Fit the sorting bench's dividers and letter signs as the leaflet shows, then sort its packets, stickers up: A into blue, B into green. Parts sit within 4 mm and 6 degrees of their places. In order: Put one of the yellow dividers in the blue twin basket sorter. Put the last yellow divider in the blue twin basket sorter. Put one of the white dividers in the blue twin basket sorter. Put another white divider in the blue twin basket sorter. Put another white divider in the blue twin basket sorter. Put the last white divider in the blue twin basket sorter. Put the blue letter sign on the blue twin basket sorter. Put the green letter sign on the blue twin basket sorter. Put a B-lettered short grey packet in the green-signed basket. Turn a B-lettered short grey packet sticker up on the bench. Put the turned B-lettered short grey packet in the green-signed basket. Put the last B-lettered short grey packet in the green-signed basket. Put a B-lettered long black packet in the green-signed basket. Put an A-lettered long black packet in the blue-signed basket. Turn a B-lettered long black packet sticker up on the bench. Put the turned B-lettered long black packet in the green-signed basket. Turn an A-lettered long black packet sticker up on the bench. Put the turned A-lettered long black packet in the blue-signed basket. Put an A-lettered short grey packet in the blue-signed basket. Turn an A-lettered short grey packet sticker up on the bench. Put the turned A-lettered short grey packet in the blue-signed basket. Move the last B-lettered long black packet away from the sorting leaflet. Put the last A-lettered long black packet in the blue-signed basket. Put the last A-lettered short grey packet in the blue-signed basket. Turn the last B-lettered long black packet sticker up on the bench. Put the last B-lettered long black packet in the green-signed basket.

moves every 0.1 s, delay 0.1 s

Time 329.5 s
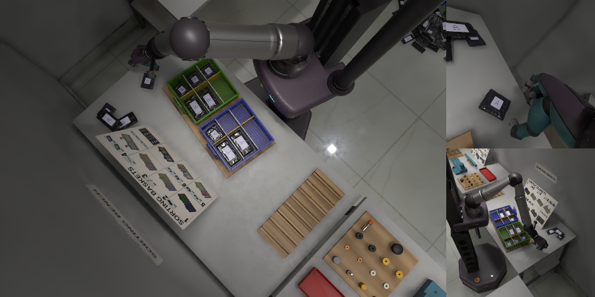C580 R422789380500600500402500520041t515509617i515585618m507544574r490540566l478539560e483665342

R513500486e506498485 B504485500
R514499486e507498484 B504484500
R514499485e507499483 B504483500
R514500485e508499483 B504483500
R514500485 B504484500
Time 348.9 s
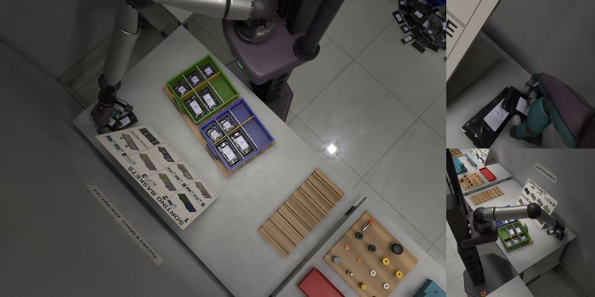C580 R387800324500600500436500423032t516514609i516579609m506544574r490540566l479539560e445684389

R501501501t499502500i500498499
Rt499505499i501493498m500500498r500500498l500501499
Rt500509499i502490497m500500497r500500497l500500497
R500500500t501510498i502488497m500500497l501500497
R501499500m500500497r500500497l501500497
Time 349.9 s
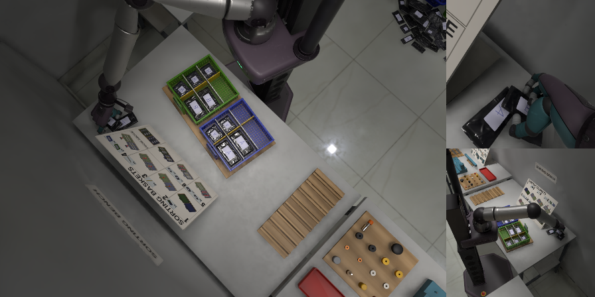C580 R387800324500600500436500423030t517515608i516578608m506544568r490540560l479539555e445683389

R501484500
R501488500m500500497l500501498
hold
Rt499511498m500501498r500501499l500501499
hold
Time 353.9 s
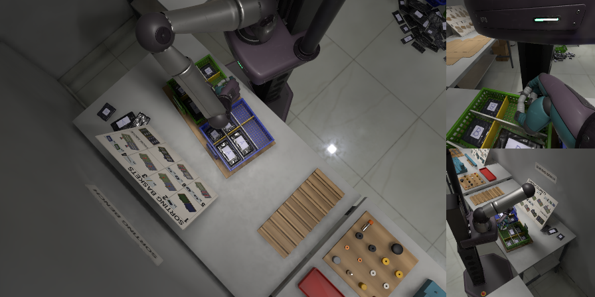C580 R501782362462575553581500559000t517539606i520549607m507544568r490540559l479540554e459676352

R501513501i502493495m500500497r500501498l500501498
hold
R500501501m500501498r499501499l500501499
hold
Rr500501499
Rr500502499
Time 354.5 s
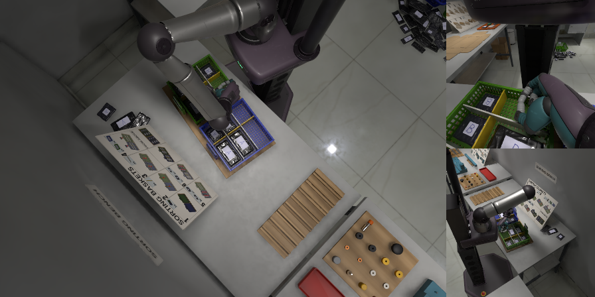C580 R501788362462576553581500559000t517539606i519549607m507545563r490542556l478542551e459681349

hold
hold
R500500502
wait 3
R500488501
R500475501
R500459501
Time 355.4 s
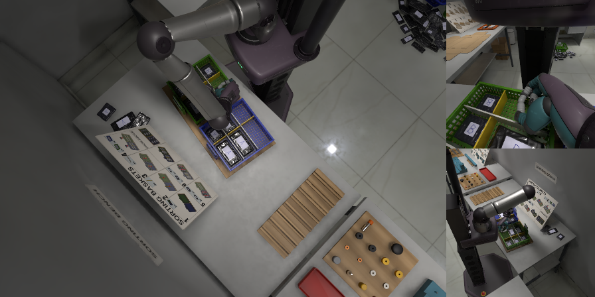C580 R501786362462576553581500559000t517539606i520549607m507545563r490543556l478542551e459681350

R501449501500501500500e506460525
R498443501500502500500e508455532
R494442499500506500500e509455538
R484445494498514499500
R473450489497523498500
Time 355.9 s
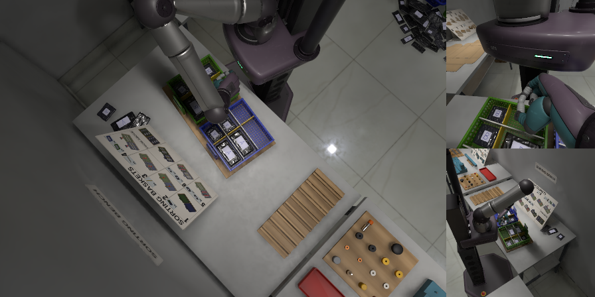C580 R499763361464576553583501555000t517539606i520549607m507545563r490543556l478542551e462663361

R463463484495531498500
R457475482494535498500
R454484481494538497500
R453488481494538497500
R454489482493539497500
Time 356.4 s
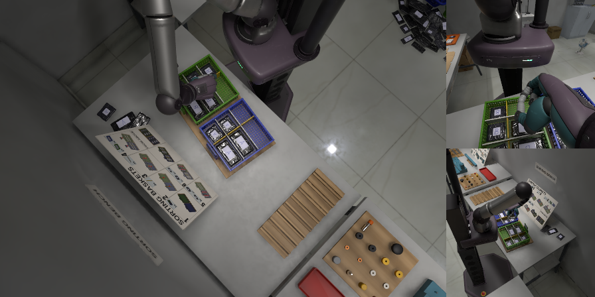C580 R484750353495582557600499509000t517539606i520549607m507545563r490543556l478542551e462652383

R454490483493538498500
R455490483493538498500
R455490483493538498500t501507496i501495496m500500499l500500499
R456491484493538498500t501508496i501494496
R457492485494538498500t501509496
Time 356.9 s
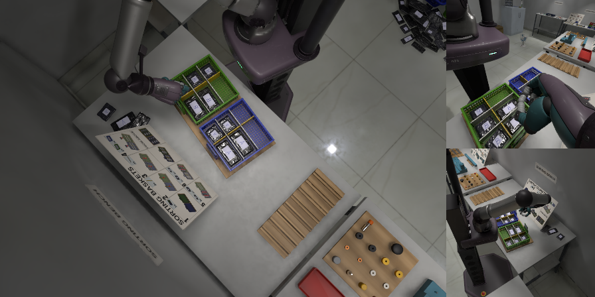C580 R464745344529587540587493452000t517539606i520549607m507545562r490543556l478542551e459655397

R460493486494538499500t501506497i500496497m500500503r500499502l500499501
R462495487495539499500t501501499i498501499m500498507r500499504l501499503
R466496489495539500500t501497501i498506501m499499507r500496507l501497507
R469498490496539501500t501496501i499508501r500498508l501498507
R472499491497539502500i499506501m500500502
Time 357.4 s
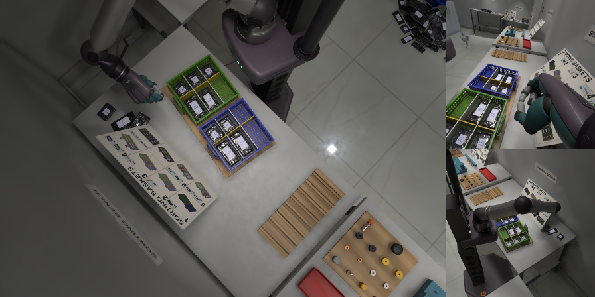C580 R447743337546588510545486412000t518539606i519554607m506543569r490540561l479539555e459657408

R474501492497539502500t500496500i499505500m500500502l500501503
R476503494498539502500m500500502l500500501
R478504494499539502500t500496500i500504500m500500502r500500501l500500501
R481505495500539503500m500500502
R484506495500539504500t500495501i499504500m500500502
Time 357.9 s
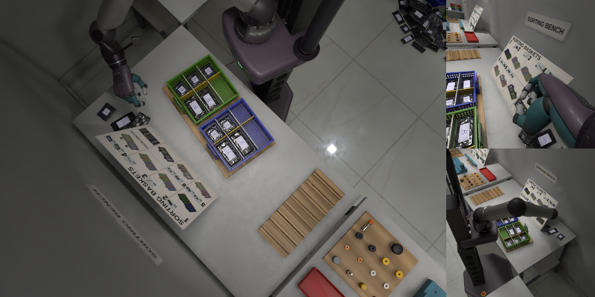C580 R435744332541589480488484402004t518533606i518561608m506543572r490540566l478539559e466653418

R486508497501539504500t500497500m500500502
R488510498502539504500t499495501i499505500
R490511498504538503500t500496500
R493513499505538503500t499495500i499505500
R495514500506537503500t500496500
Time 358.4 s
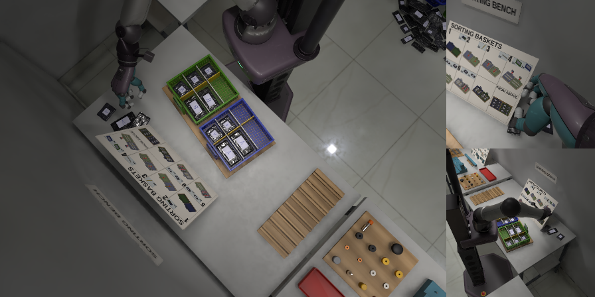C580 R427748330519591464435485426013t517527607i517567608m506543574r490540566l478539560e472649424

R497515502506536504500t499495500i499505500
R498515502506536504500t499495500
R499516502507536504500t499495500i499505500
R499516500507537503500t499495500i499505500
R499517499507537503500t499495500i499505499
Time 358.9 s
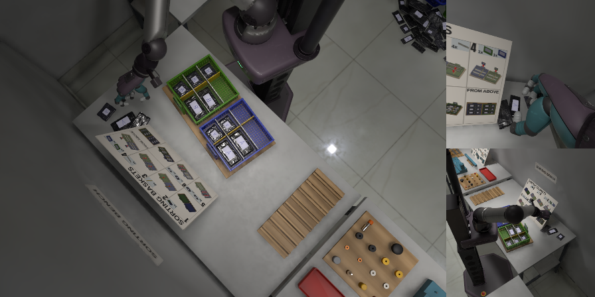C580 R424755331496595469405486471024t516520607i516574608m506543574r490540566l478539560e467657428

R498517499508538504500t499495502i499505502e469516446
R498517500508538504500t500496503i499504504
R497518500508538504500t499495506i499505507
R497521500508537503500t500496506i500504507
R498531499507532503500t500497506i500504506
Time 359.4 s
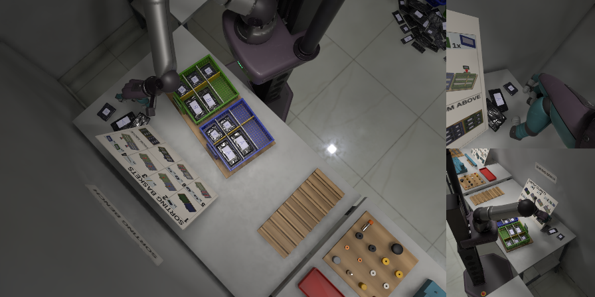C580 R421763332478597487405482527036t515512612i515583614m506543574r490540566l478539560e455664406

R499542499506526502500i500502503e479544451
R501550499504516502500t500499502e482547463
R501551500t500499501e486543475
R501543500
R501532501t500499500
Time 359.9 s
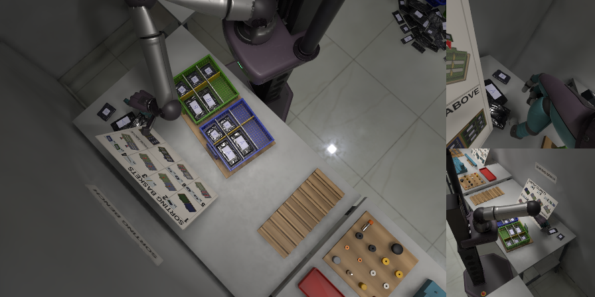C580 R420783332473596500418477552040t515509617i515586618m506543574r490540566l478539560e446681386

R501518501
R501508501
hold
hold
hold
R500507499
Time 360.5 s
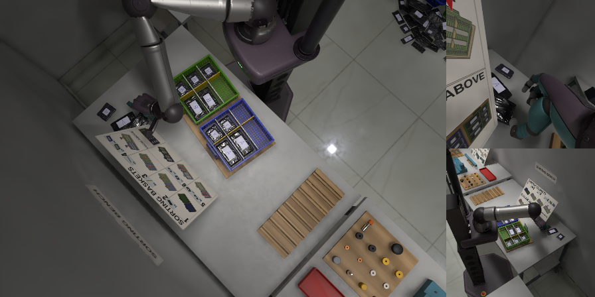C580 R420790332473596500418477552041t515508617i515586618m506543574r490540566l478539560e445687384

R500515498
R500521497
R499522498
R499519498
R499515499
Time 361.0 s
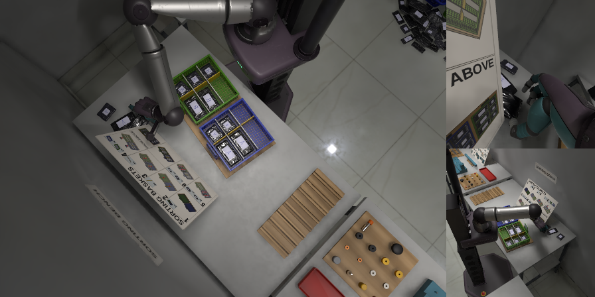C580 R419797331473596500418477552041t515508617i515586618m506543574r490540566l478539560e444692381

R499510500
R499507500t500503497i500495493
R499506501t500505492e499509500
R499506501t500505493i500496493
R500504501t501504494i501496495
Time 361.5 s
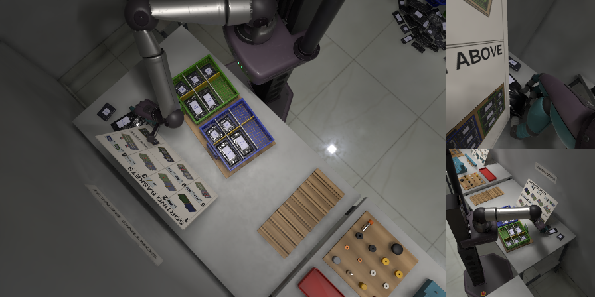C580 R419802331473596500418477552034t515513610i515580611m506543574r490540566l478539560e444697379

R500502501t501504497i501496497
Rt501505497i501496498
Rt500502500i500499500
Rt499504499i500495499m500500498r500500498l501500498
Rt499504500i500494499m500500497r500500497
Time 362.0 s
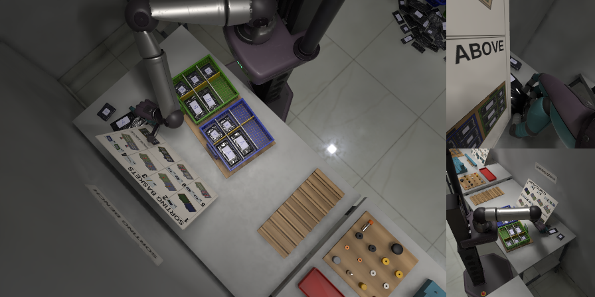C580 R418803331473596500418477552030t516516608i516579608m506543574r490540566l478539560e444698379

Rt500506499i501492498m500500497l501500497
Rt500507498m500500497r500500497
Rt500508498i501492497m500500497r500500497l500500497
Rt500509498i501491497m500500497r500500497
hold
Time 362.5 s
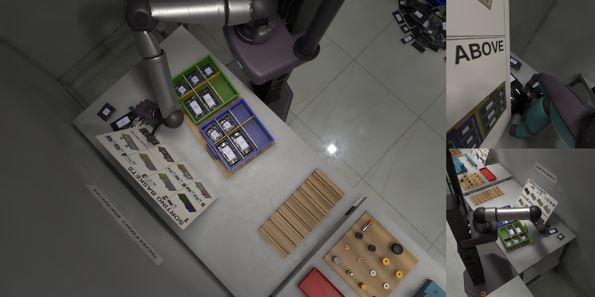C580 R418803331473596500418477552030t516516608i516579608m506544569r490540561l479539555e444698379

R501499501500500499500t500510498i501489497m500500497r500501497l501501498
R503499506500500497500
R505499512500501495500t500510497m500500497r500501497l500501498
R506499517500501493500
R506498518499500492500
R505498518499499492500m500501498r499501499l500501499
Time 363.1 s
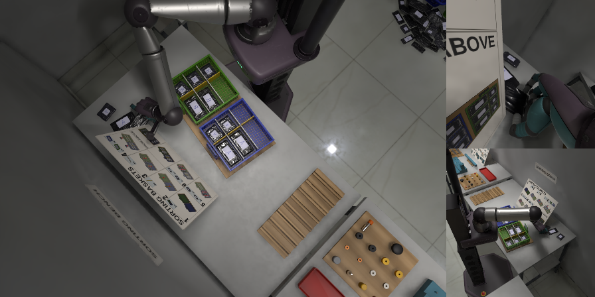C580 R420803334478598501417481553030t516516608i516579608m506544565r490541557l479540552e443696383

R506499518500498493500
R505500521500497493500
R503500524501496493500
R501500526500494493500
R500500526500492494500e503490530
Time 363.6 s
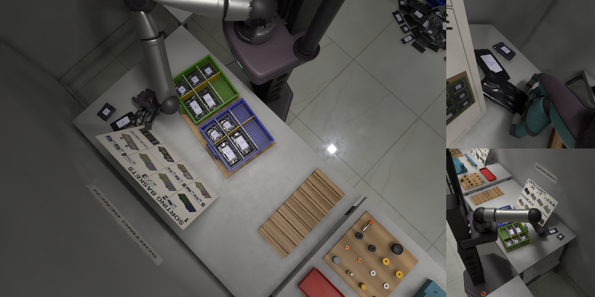C580 R422803342490599500414491550030t516516608i516579608m506545563r490542557l478541551e443692393

R500501526500491495500e504491530
R499501526500491495500e505491527
R498501524501491496500e505491524
R496500523501492498500
R496501522500491499500
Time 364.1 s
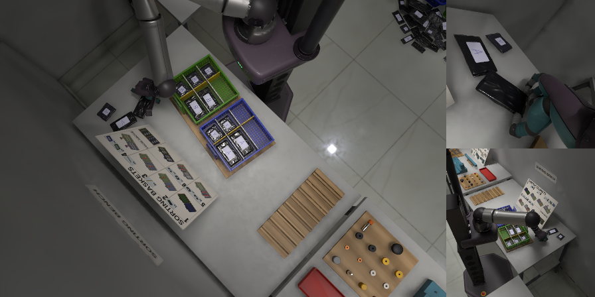C580 R422803354498600500408498538030t516517608i516579608m506545563r490542557l478541551e445687405

R495501523500491499500
R496501522500491499500
R496501520500492499500
R497500514
hold
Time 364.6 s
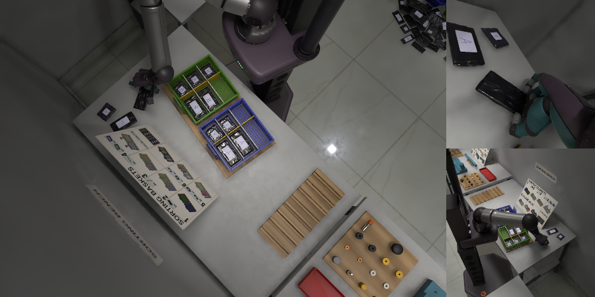C580 R420804363500600500403500525030t517517608i516579608m506545563r490542557l478541551e448683414

R500499502
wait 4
R501499499t498509497i502488496r500501499
hold
hold
hold
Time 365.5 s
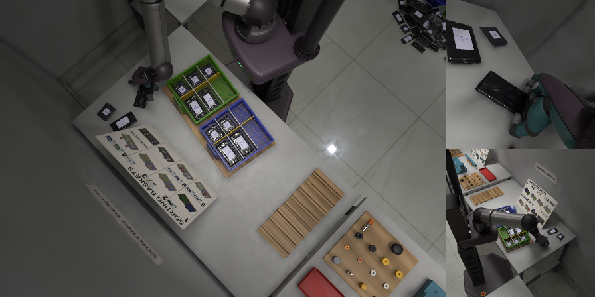C580 R419804365500600500403500523030t516517608i516579608m506545563r490543556l478541551e448682415

Rt499507498i501491497
R501498500t500502499i501497499
R501495500t500499500i500501502
R501492500
R501489501t499497502i499503505
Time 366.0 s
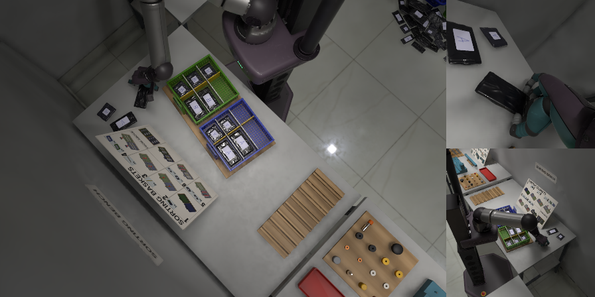C580 R419803365500600500403500523031t516516607i516579609m506545563r490543556l478541551e448682415

R501488501t499492509i499506509m500499504r500499504l500500502
R500491500t499493509i499505507m500498507l500499503
Rt500495506m500499509r500497504l501498506
Rr500499505
R501499500m500501504r500499505l500500503
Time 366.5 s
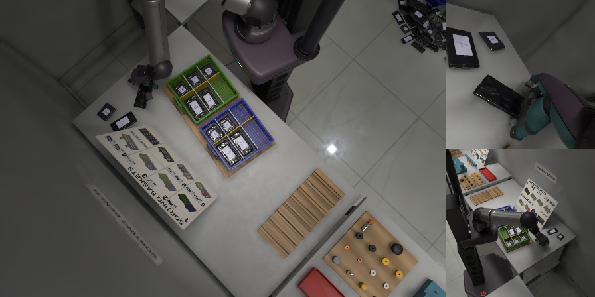C580 R419800365500600500403500523041t515508617i515586618m506543572r490540561l479539557e450678415

Rr500500504l500500502
R501497500m500500502l500500502
R501489500500499500500e504493504
R500480499500497500500r500500501e508484505
R496478493500487501500e510481506
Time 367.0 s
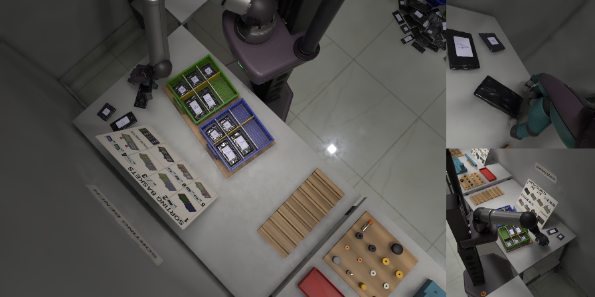C580 R419797364500600500403500523041t515508617i515586618m506543574r490540565l478539559e450677415

R491483486500476501500e509483505
R488490480500467500500e507488505
R487494478500464500500e505491504
R487497477500462500500e504494503
R487497477499462500500e502496500
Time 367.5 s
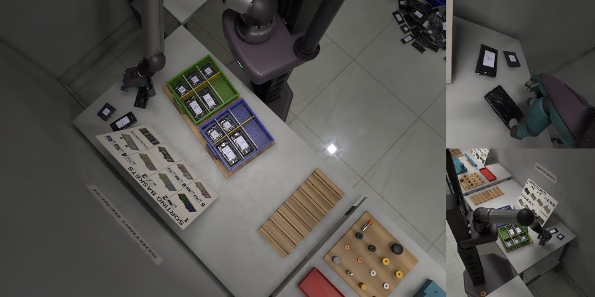C580 R414792356500600501403500476041t515508617i515586618m506543574r490540566l478539559e454670417

R486497477499462500500e501496496
R486497477499462500500e499497491
R487498478500462500500e497499486
R487497478500462500500
R487496478499463500500
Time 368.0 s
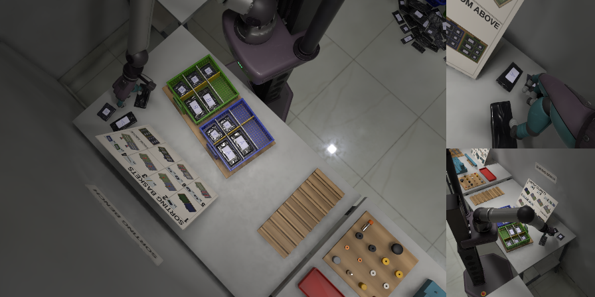C580 R409791347500600501428500430041t515508617i515586618m506543574r490540566l478539559e454669414

R487497477499463500500
R487498477500463500500
R487498477500463500500
R487497478500463500500
R488497478500463500500
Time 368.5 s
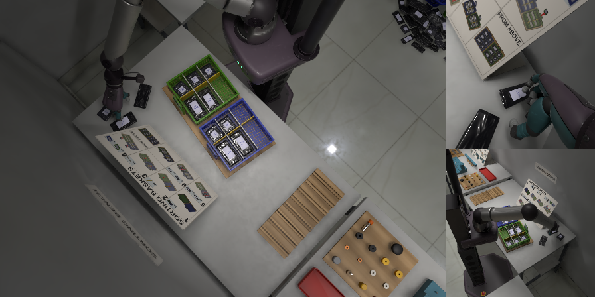C580 R402790336500600500478500402041t515508617i515586618m506543574r490540566l478539559e450672404

R487497478500462500500
R487497477500462500500
R488497478500464500500
R489497480500467499500
R491498484500473499500
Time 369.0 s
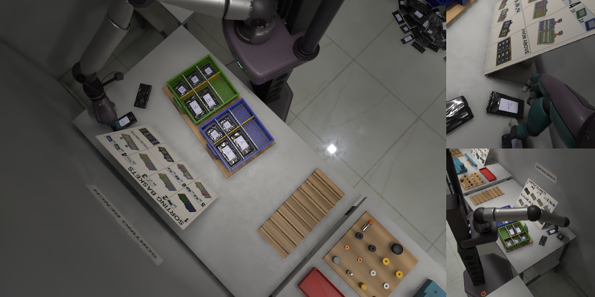C580 R396789326499600500535501407041t515508617i515586618m506543574r490540566l478539559e445686392

R494498488500480500500
R497499494500489500500
R500499498
R501499500
hold
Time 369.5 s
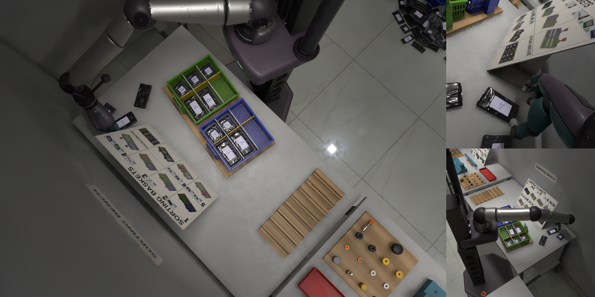C580 R394789322500600500556500417041t515508617i515586618m506543574r490540566l478539559e443697382

hold
R505505504
R511511509
R516518514
R519521516500501500500
R516524513
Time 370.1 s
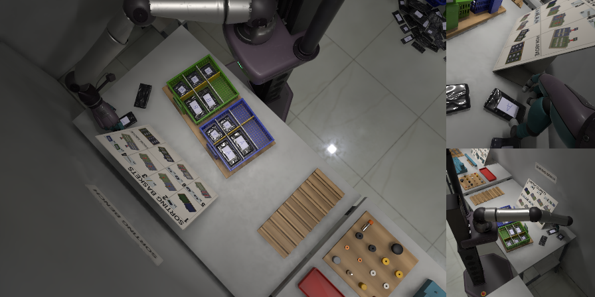C580 R398793325500600500556500417041t515508617i515586618m506543574r490540566l478539559e443696385

R511525509
R506522504
R502516502
R501511501
R501508501t500503497i501495493
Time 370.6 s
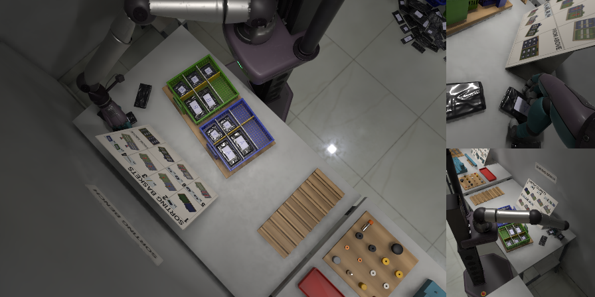C580 R401803328500600500555500417041t515508617i515586618m506543574r490540566l478539559e443699387

R501509501t500506492
R501509500i501495493
R502507499t501505493i501496495
R502505500499500500500t500500501i499500500
Rt500503502i500496501m500500499r500500499l501500499
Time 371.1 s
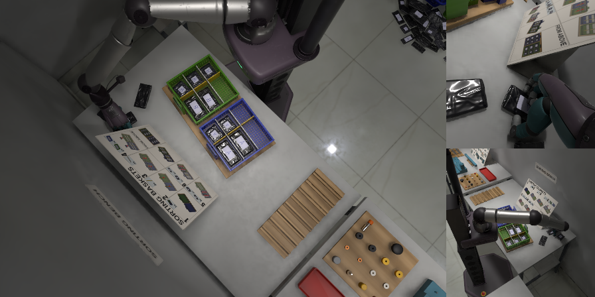C580 R401805328500600501555501417032t516514608i516580608m506543574r490540566l478539559e442701387

Rt500507502i501492501m500500497r500500497l501500497
Rt500510501i501489499
Rt500510500m500500497r500500497
Rt500510498i501490497m500500497r500500497l501500498
Rm500500497l501500498
Rm500500497r500500497l500500498
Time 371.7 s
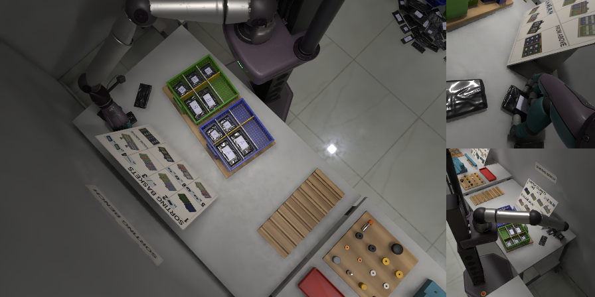C580 R401805328499600500555500416031t515515609i516578610m506543570r490540562l479539556e442701387

Rm500500497l500500498
Rm500500497r500501497l500500498
hold
R501502501m500500497r500501498l500501498
hold
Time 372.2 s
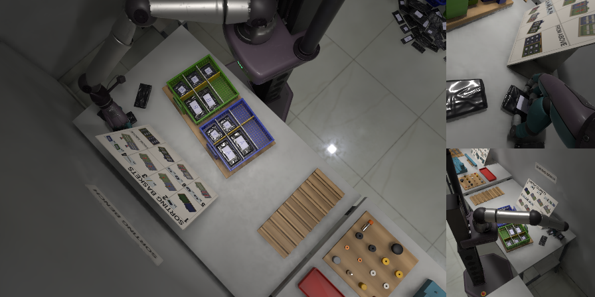C580 R401805328499600500555500416031t515514608i516578609m506543565r490540558l479540553e442701387

R501501501
Rm500501499r500501499l500501499
R501500500
hold
R501499500m500501500r499502499
R501497501
R501493501
R501490501
R501486500
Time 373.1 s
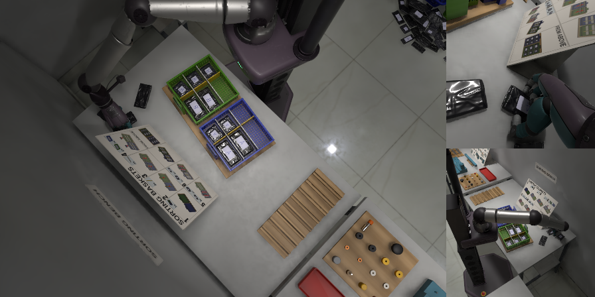C580 R401804328500600500555500417032t515514609i516578609m506545563r490543556l478541551e442701387

R501485500
R501488500
hold
hold
hold
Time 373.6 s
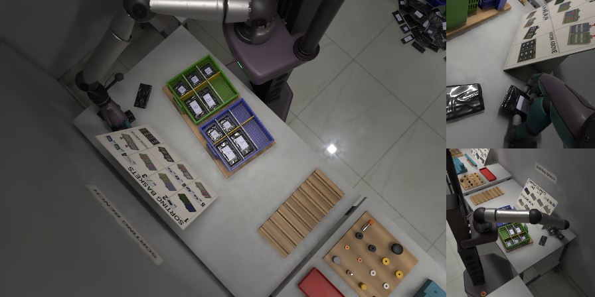C580 R401799328500600500555500417032t515514609i516578609m506545563r490543556l478541551e443697388

R501484500
R501469501
R501452501
R502446501
R507442501501498500500
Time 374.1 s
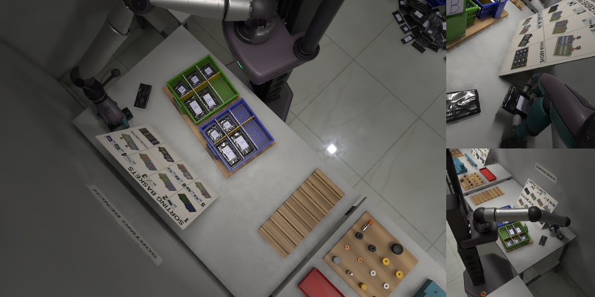C580 R401788328500600500555500417032t515514609i516578609m506545563r490543556l478541551e444690390

R516443503502496499500
R532447507504492499500
R547453510506489498500
R560461512508486498500
R567468513508484498500
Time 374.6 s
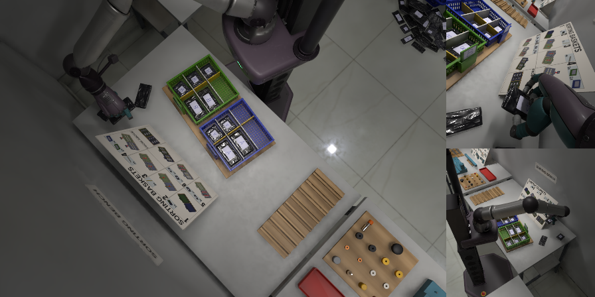C580 R413765330500600505563504423032t515514609i516578609m506545563r490543556l478541551e451669393

R570473514509483498500
R571475515509482498500
R571475514509482498500
R572475515509482497500
R572474515509483497500
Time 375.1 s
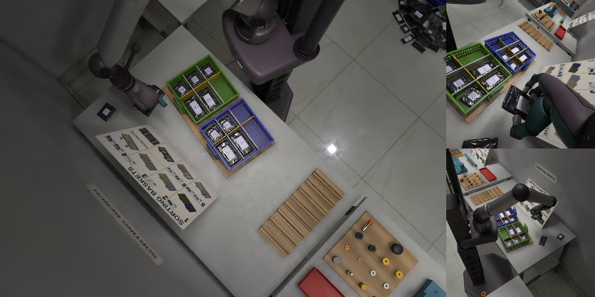C580 R444753337499598518581512443032t515515609i516578609m506545563r490543556l478541551e465648393

R572474514509483497500
R573476512510482498500
R574479508510480498500
R575483501511478497500
R576488493513476497500
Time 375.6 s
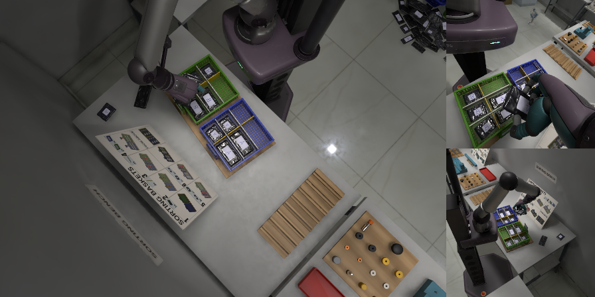C580 R476742343494595532594516470032t515514609i516578609m506545563r490543556l478541551e482634391

R575495483514474497500
R573500475514472497500e496512446
R570506467515471496500e489524431
R567511462515471496500
R565515458515471497500
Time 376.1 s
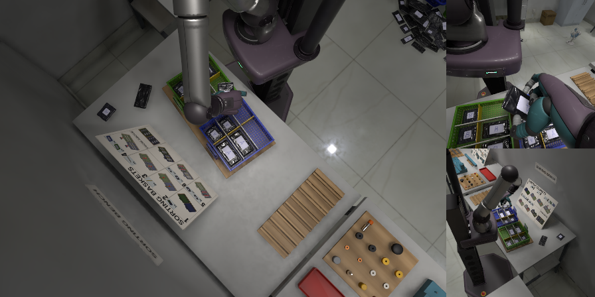C580 R508741333481586547598513515032t515515609i516578609m506545563r490543556l478541551e485635372

R562518457514471497500
R557524461513473497500
R549532467511477498500
R533541479507485499500
R518548489504491499500
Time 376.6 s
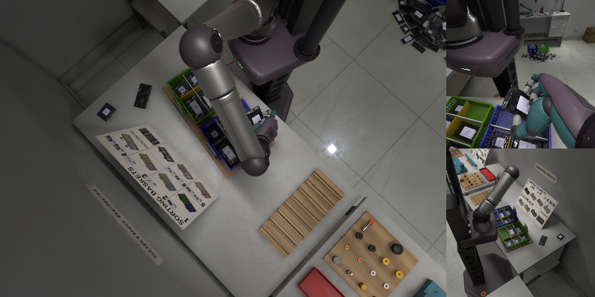C580 R532751316464577553584502554032t515515609i516578609m506545563r490543556l478541551e490658333

R507551497t501510498
R502551500
R501547501
R500544501
R501539501
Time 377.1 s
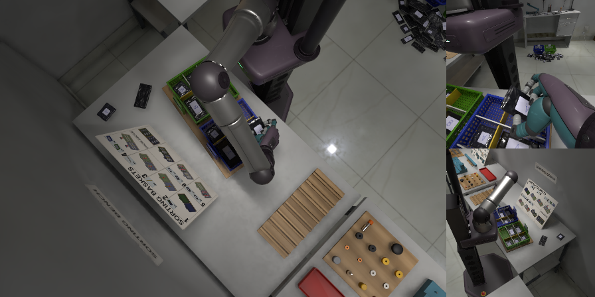C580 R535773314462575553581500559031t515515609i516577609m506545563r490543556l478541551e494676320

R500536501
R501529501
R500521501
R500512501
hold
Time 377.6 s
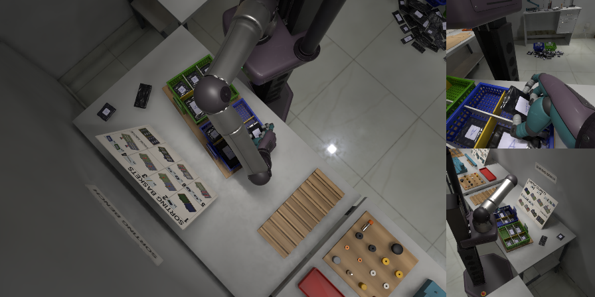C580 R535787314462575553581500559031t515515609i516577609m506545563r490543556l478541551e496687316

hold
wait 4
R501499502
hold
hold
hold
